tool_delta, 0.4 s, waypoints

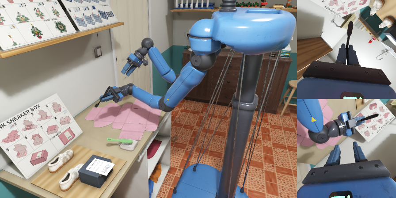R -158 446 1238, -64 75 -16, -46 -54 -70, 41. L -296 559 1109, -70 -6 -71, 59 51 -63, 10. Base. Camera 807, -1 46 89, 100 3 0

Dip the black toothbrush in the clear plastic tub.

R517586505493511511489 L453477473513457530490 B500500500
